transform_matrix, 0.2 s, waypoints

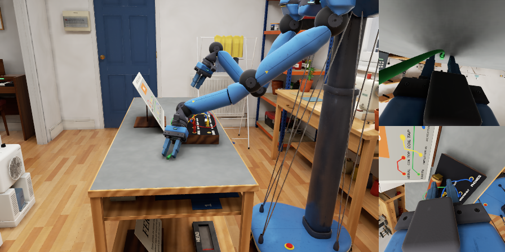R 571 -216 227, 48 0 -88, -75 -53 -41, 24. L 692 251 20, 27 69 -67, -93 36 0, 34. Base. Camera 622 1337 493, -1 -95 -31, -100 1 1
right matrix: 0.464 -0.747 0.476 0.571 -0.851 -0.525 0.004 -0.216 0.247 -0.407 -0.879 0.227; gripper: 0.024
left matrix: -0.240 -0.931 0.274 0.692 -0.621 0.364 0.694 0.251 -0.746 -0.003 -0.666 0.020; gripper: 0.034
base: 0.000 0.000 0.000

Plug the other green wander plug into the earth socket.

left matrix: -0.241 -0.931 0.273 0.692 -0.621 0.365 0.693 0.251 -0.745 -0.002 -0.667 0.019; gripper: 0.000
